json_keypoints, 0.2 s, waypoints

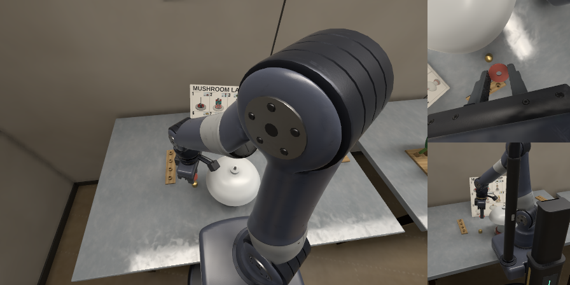R 316 182 171, 0 1 -100, -94 33 0, 32. Base. Head -7 53. Camera 14 145 750, 60 -7 -80, -12 -99 0
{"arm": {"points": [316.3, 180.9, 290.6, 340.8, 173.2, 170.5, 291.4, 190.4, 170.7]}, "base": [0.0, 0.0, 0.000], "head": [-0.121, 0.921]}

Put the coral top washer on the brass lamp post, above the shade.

{"arm": {"points": [313.4, 146.5, 331.3, 322.4, 143.4, 211.2, 303.4, 150.0, 211.3]}, "base": [0.1, 0.0, 0.000]}
